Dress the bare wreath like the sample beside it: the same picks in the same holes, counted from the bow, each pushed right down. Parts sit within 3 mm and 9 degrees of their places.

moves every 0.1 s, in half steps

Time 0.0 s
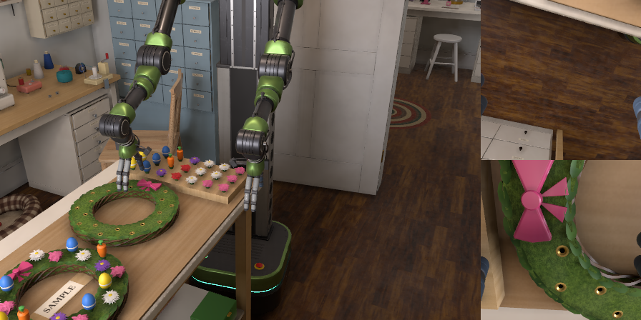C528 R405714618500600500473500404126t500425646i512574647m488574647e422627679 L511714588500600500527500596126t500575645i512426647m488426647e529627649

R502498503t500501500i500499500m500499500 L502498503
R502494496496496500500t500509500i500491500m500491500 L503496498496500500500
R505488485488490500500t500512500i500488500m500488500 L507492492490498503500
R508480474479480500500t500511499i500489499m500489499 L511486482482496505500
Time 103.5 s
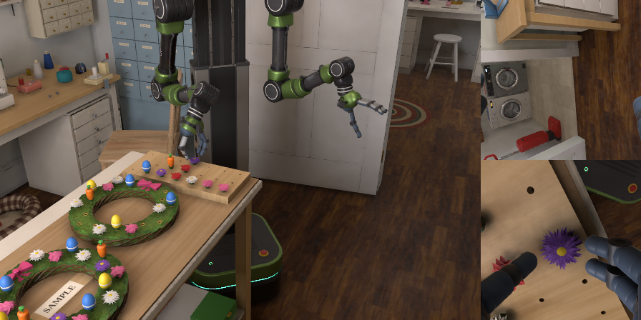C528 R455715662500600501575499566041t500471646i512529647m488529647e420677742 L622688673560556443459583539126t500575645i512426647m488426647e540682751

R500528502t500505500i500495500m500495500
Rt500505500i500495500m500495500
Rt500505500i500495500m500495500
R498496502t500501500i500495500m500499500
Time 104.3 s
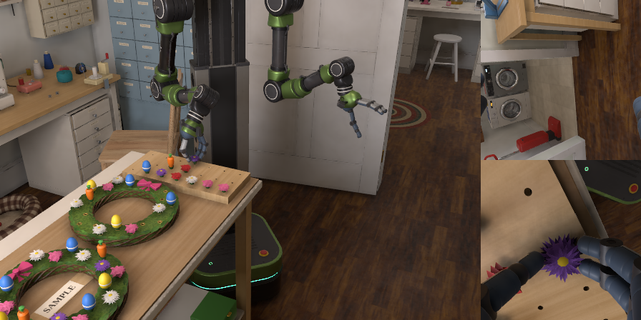C528 R455716662500600501575499566029t500477645i512523647m488523647e420677743 L622688673560556443459583539126t500575645i512426647m488426647e540682751

R500446498t500512496i500490497m500490497
R495438484500502500500m500489497
R487430463500504500500
R477430429500508500500t500512496
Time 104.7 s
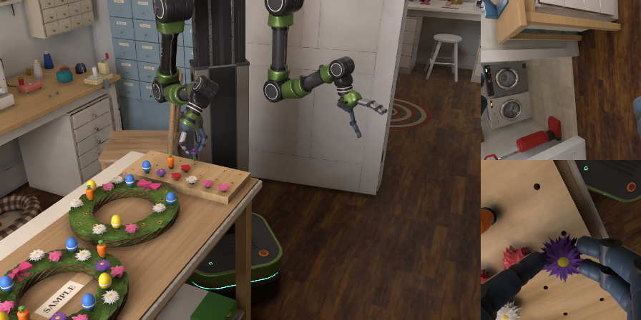C528 R454707660500600501575499566028t500478645i512522646m488523647e423678740 L622688674560556443459583539126t500575645i512426647m488426647e540682751

R466438399500510500500i500490497
R459452374500510500500m500489497
R453464362500510502500t500513496
R452478356498510502500m500488497
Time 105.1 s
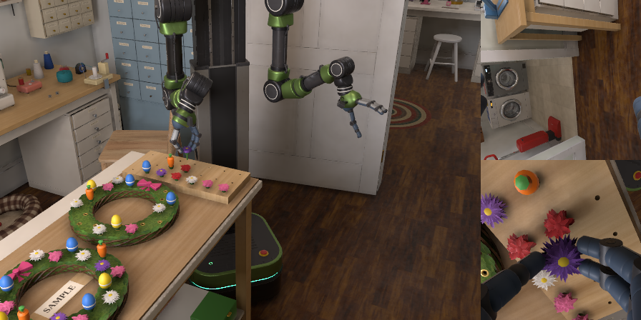C528 R449699643501600501579499562028t500478645i512522646m488523647e434681725 L622688673560556443459583539126t500575645i512426647m488426647e540682751

R450486354498510502500
R450492354498510500500
R452496354498510500500
R452498354498512500500
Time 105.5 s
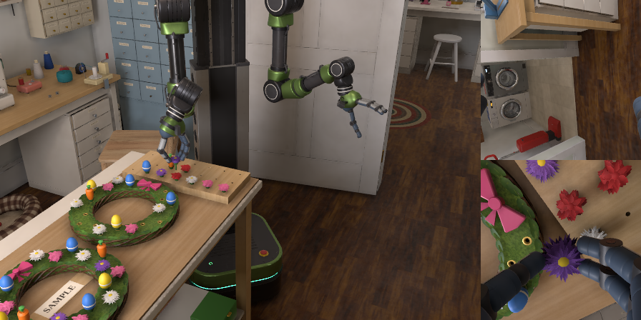C528 R441697620501600501582499558028t500478645i512522646m488523647e440681705 L622688673560556443459583539126t500575645i512426647m488426647e540682751

R452498354498512502500
R452498354498512502500
R454500354498510500500
R454502354498510500500
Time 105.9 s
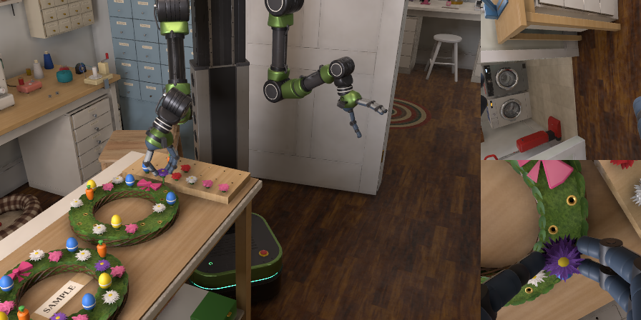C528 R435697600500600501585499553028t500478645i512522646m488523647e440676685 L622688673560556443459583539126t500575645i512426647m488426647e540682751

R454508354498510500500
R454516356498510500500
R455524362498510500500
R463530382498510500500
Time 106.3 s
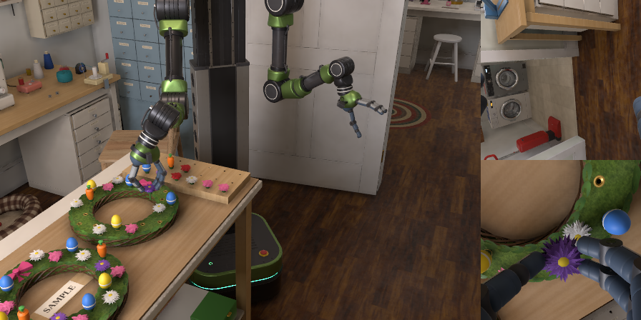C528 R426699575501600502588499548028t500478645i512522646m488523647e439666666 L622688673560556443459583539126t500575645i512426647m488426647e540682751

R472530409
R484524443
hold
hold
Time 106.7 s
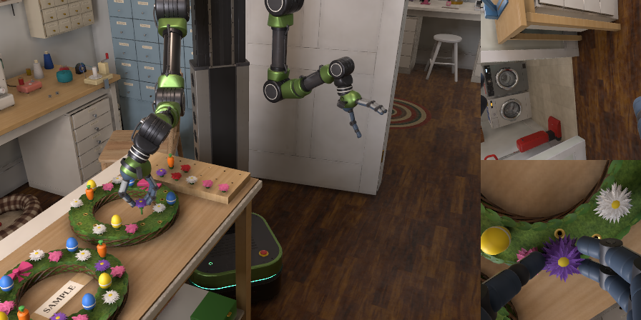C528 R422704563501600501589499545028t500478645i512522646m488523647e437659656 L622688673560556443459583539126t500575645i512426647m488426647e540682752

hold
hold
hold
hold
hold
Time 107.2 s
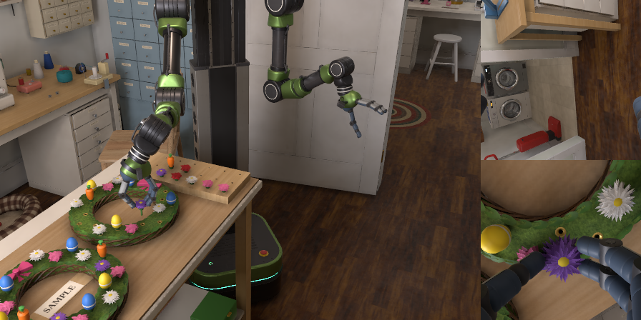C528 R422704563501600501589499545028t500478645i512522646m488523647e437659656 L622688673560556443459583539126t500575645i512426647m488426647e540682752

R500524500498502502500
R500550500
R500566500498502502500
R500566502
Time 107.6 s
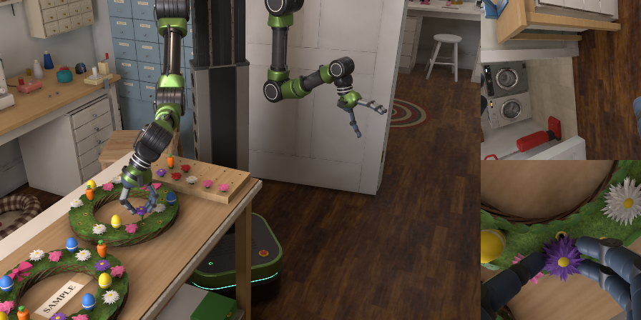C528 R422711562500600500590500544028t500478645i512522646m488523647e437659657 L622688673560556443459583539126t500575645i512426647m488426647e540682752

R500556502
R500546502
R498530502
hold
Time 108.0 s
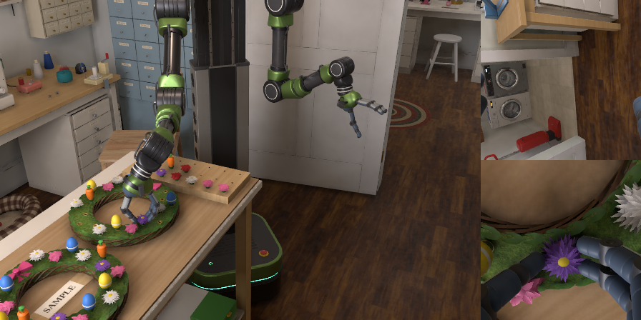C528 R422718562500600500590500544028t500478645i512522646m488523647e437659657 L622688673560556443459583539126t500575645i512426647m488426647e540682752

hold
hold
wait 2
R500500502t500506498i500495498m500494498
R500496502t500499500i500500501m500499500
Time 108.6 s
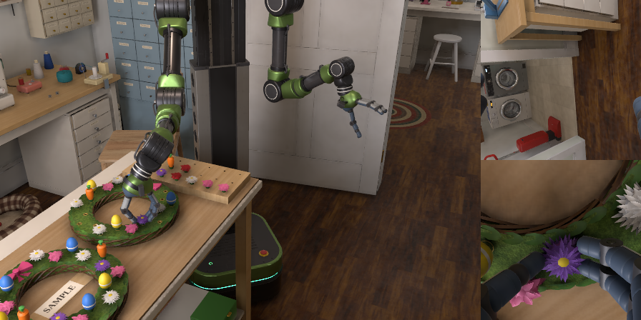C528 R422718562500600500590500544028t500478645i512522646m488523647e437659657 L622688674560556443459583539126t500575645i512426647m488426647e540682752

R500484502t500498500i500501500m500501500
R500470502t500498500i500503500m500503500
R500452502t500497500i500504500m500504500
R502440506500500498500t500493500i500508500m500508500
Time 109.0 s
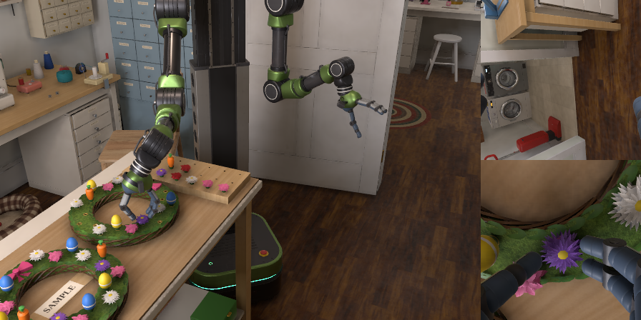C528 R422713562500600500590501544036t500474645i512526647m488527647e437659657 L622688673560556443459583539126t500575645i512426647m488426647e540682751

R517440525500498498500t500491500i500509500m500508500
R536446547500496500500
R561460576500494500500t500496500
R578468597500492500500
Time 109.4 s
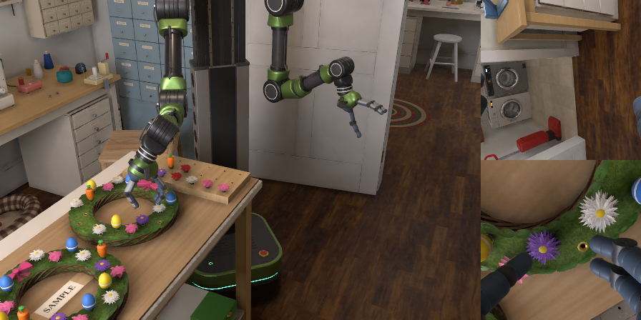C528 R426706567500600499589500545050t500466645i512534647m488533647e439663662 L622688673560556443459583539126t500575645i512426647m488426647e540682752

R592478614502490500500
R597486620502490500500
R599492624502488500500
R599496624502488500500
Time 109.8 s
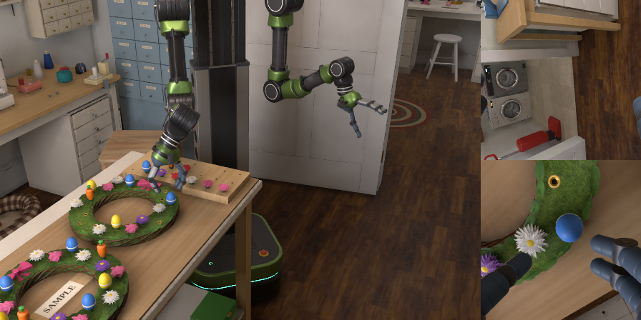C528 R443703587500600499586501551051t500465645i512534647m488534647e444672676 L622688673560556443459583539126t500575645i512426647m488426647e540682752

R599500624502488500500
R599502624502490498500
R599504624500490498500
R595506620500490498500
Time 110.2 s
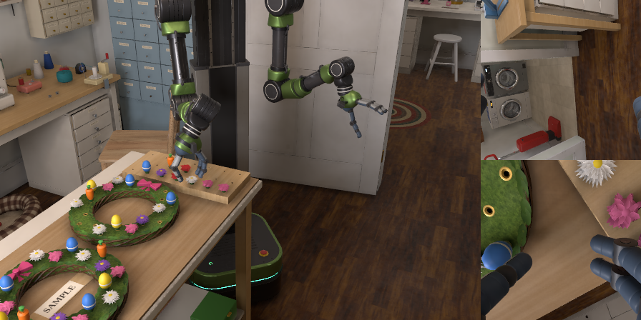C528 R459704605500600499583500556051t500465645i512534647m488534647e446677690 L622688673560556443459583539126t500575645i512426647m488426647e540682751

R584508605
R567510585502492500500
R542508554
R523506529
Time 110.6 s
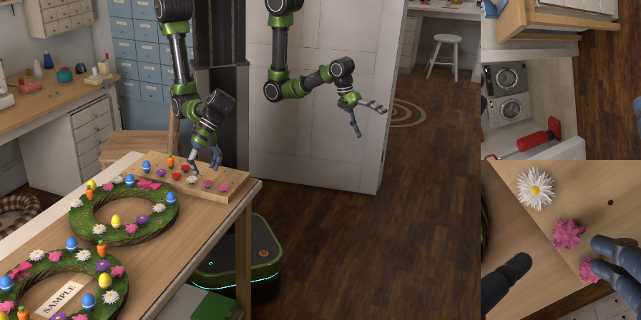C528 R469705618500600500581501559051t500465645i512534647m488534647e446679700 L622688674560556443459583539126t500575645i512426647m488426647e540682751

hold
hold
hold
hold
R498530502t500505500i500495500m500494500
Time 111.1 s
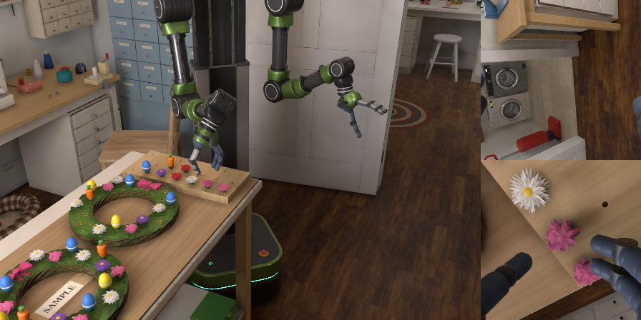C528 R470706618500600500581500559051t500465645i512534647m488534647e446680700 L622688673560556443459583539126t500575645i512426647m488426647e540682751

R498560502500500498500
R498578502t500505500i500495500
R498572504t500505500i500495500m500494500
R498550504t500505500i500495500m500494500
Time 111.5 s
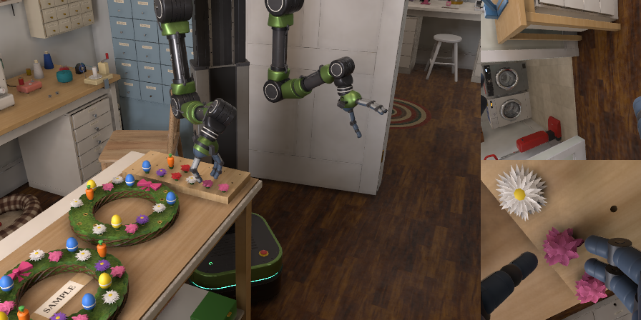C528 R470715618500600500581499559040t500471645i512529647m488528647e445680703 L622688673560556443459583539126t500575645i512426647m488426647e540682751

Rt500505500i500495500m500494500
Rt500505500i500495500m500494500
Rt500499500i500495500m500499499
R498496502t500499500i500495500
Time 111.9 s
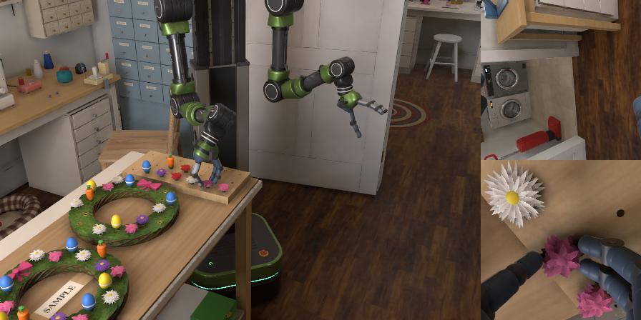C528 R470718619501600500581499559032t500475646i512524647m488523647e444680704 L622688673560556443459583539126t500575645i512426647m488426647e540682751

R498490500t500503499i500499499m500497499
R498476500t500509498i500497499m500493499
R500462500t500512497i500495498m500491498
R500452502i500494498
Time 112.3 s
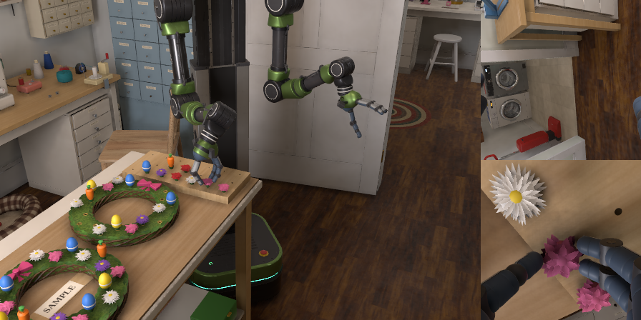C528 R470716618501600500581499559030t500476645i512523646m488523647e445680703 L622688673560556443459583539126t500575645i512426647m488426647e540682751

R498444502i500493498
R490434498m500490497
R476424489
R453420474t500510497
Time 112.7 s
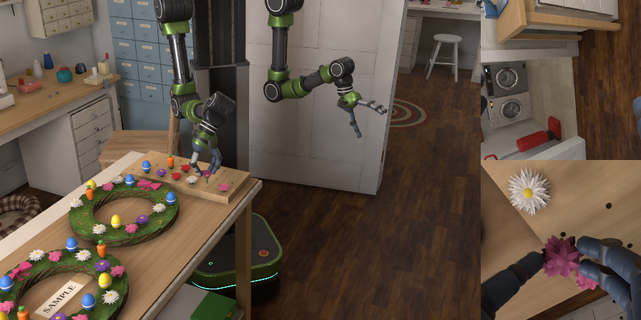C528 R469707618501600500581499559029t500476645i512522646m488523647e446680701 L622688673560556443459583539126t500575645i512426647m488426647e540682751

R429424461
R410440452i500493498
R402458448m500489497
R404476450t500511497
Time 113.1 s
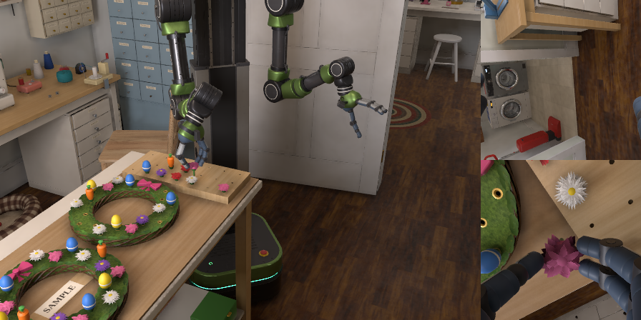C528 R457696611501600500581499559029t500476645i512522646m488523647e445678695 L622688673560556443459583539126t500575645i512426647m488426647e540682751

R408488450i500492498
R404498448
R400504446m500488497
R408508452
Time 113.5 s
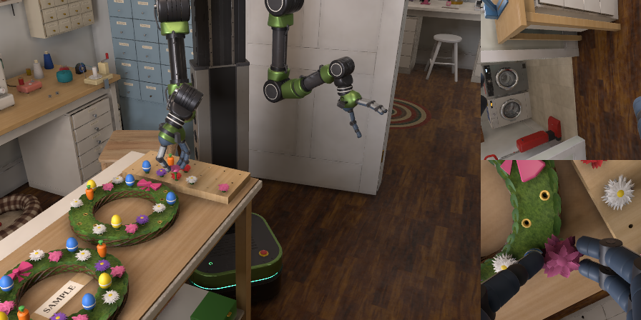C528 R442696603501600501581499559029t500476645i512522646m488522647e442677690 L622688673560556443459583539126t500575645i512426647m488426647e540682751

R423510461t500512496
R449508476i500491498m500488496
hold
hold
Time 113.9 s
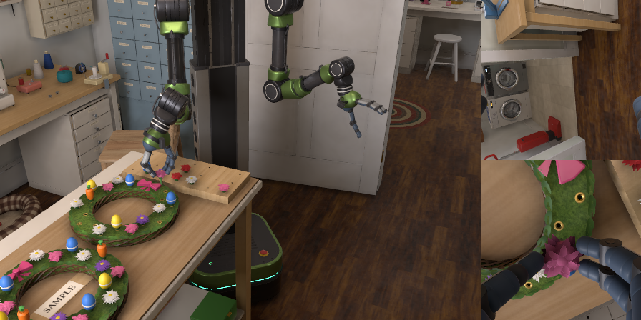C528 R433697598501600500581499559029t500476645i512522646m488522647e440676687 L622688673560556443459583539126t500575645i512426647m488426647e540682751

R498500500
hold
hold
R500524500
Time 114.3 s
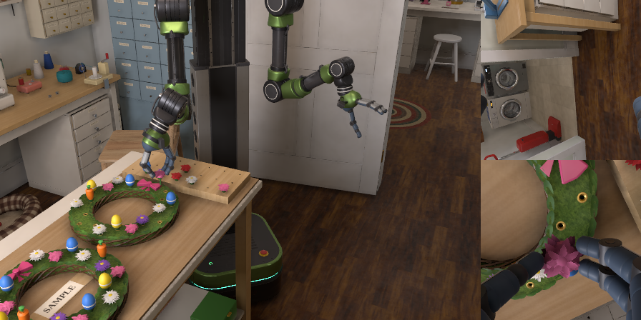C528 R432697598501600500581499559029t500476645i512522647m488522647e440676687 L622688673560556443459583539126t500575645i512426647m488426647e540682751

R500550500498500502500
R500574500
R500582502
R500578504
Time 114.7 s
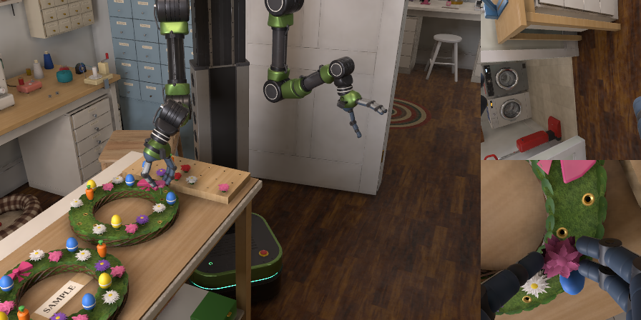C528 R432708598500600500581500559029t500476645i512522647m488522647e439677690 L622688673560556443459583539126t500575645i512426647m488426647e540682751

R500570504
R500558502
R500546502
R500530502
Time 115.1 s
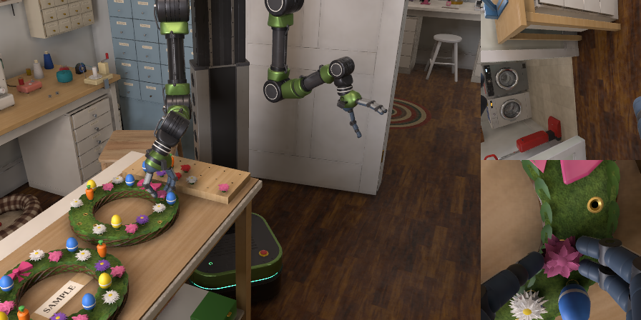C528 R432717598500600500581500559029t500476645i512522647m488522647e439678693 L622688673560556443459583539126t500575645i512426647m488426647e540682751

hold
hold
hold
hold
R500502500502500500500t500509497i500494498m500491497
